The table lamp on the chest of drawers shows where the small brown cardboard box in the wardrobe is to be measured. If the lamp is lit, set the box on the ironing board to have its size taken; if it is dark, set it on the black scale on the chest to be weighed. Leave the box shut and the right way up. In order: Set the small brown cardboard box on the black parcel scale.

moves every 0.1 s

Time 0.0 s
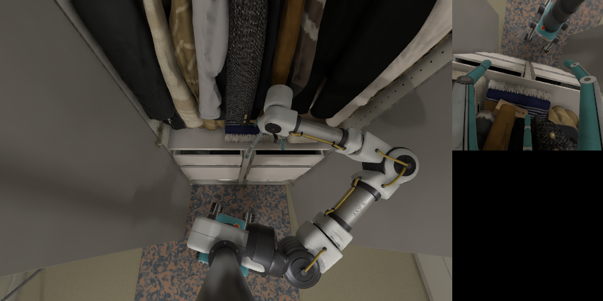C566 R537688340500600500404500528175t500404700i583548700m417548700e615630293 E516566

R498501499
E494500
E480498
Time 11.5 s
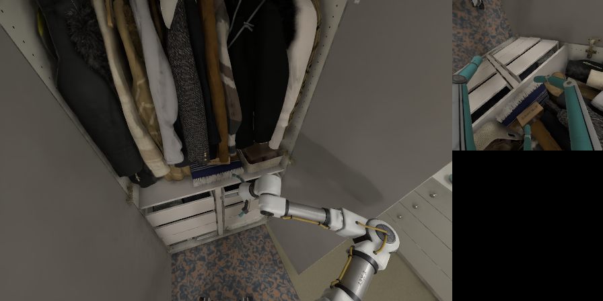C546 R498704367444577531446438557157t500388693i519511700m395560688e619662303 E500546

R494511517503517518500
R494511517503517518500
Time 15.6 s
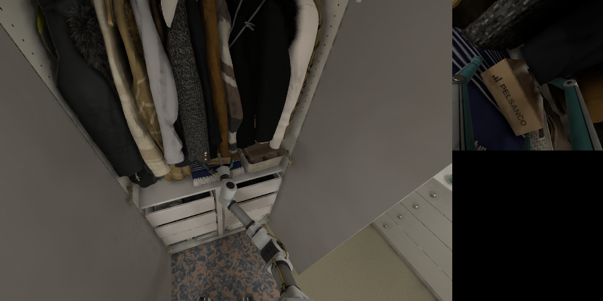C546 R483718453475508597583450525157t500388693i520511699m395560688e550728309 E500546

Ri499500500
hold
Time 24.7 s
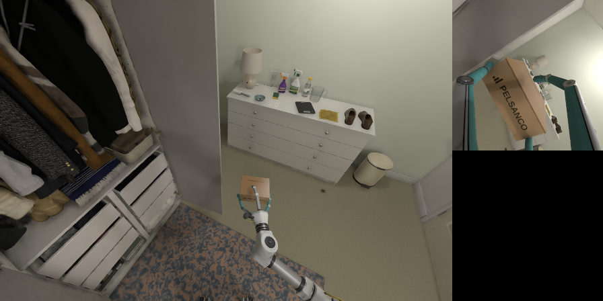C546 R534717386491508599586450512132t500411701i519510699m410556695e605739257 E500546

B545474493
B547473493
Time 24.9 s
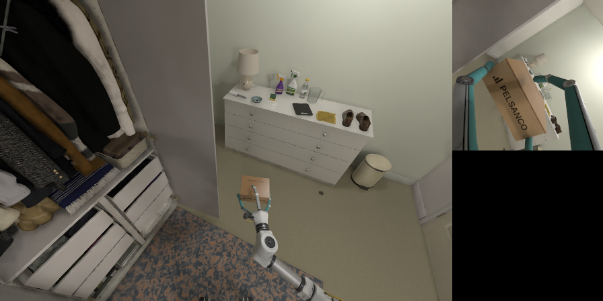C546 R534717386491508599586450512132t500411701i519510699m410556695e605739257 E500546

B550471493
B552470493
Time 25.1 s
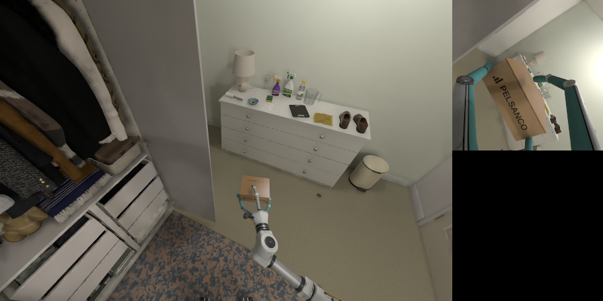C546 R534717386491508599586450512132t500411701i519510699m410556695e605739257 E500546

B554469492
B555468492
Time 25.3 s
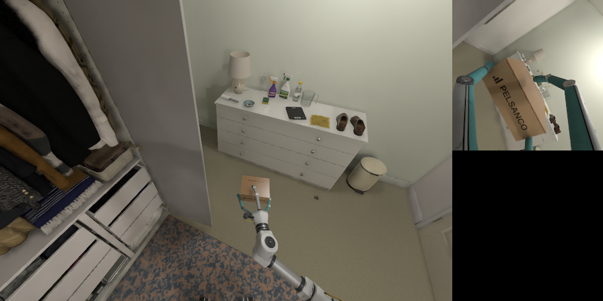C546 R534717386491508599586450512132t500411701i519510699m410556695e605739257 E500546

B557467492
B558466491
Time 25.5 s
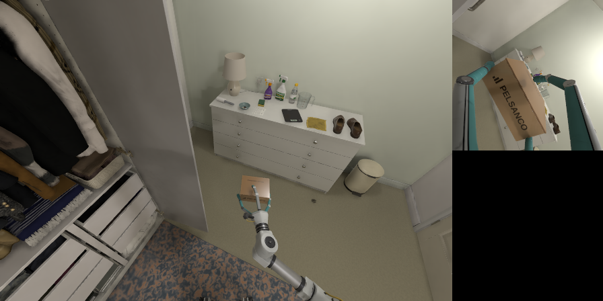C546 R534717386491508599586450512132t500411701i519510699m410556695e605739257 E500546

B560466491
B561465491
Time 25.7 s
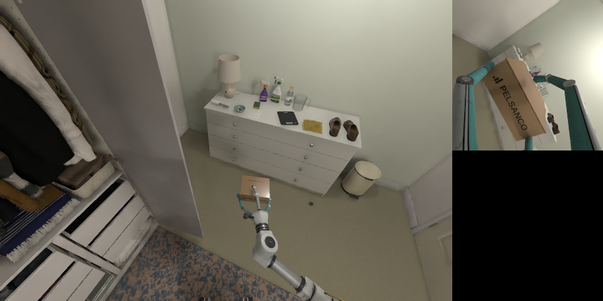C546 R534717386491508599586450512132t500411701i519510699m410556695e604739257 E500546

B562464491
B563463491
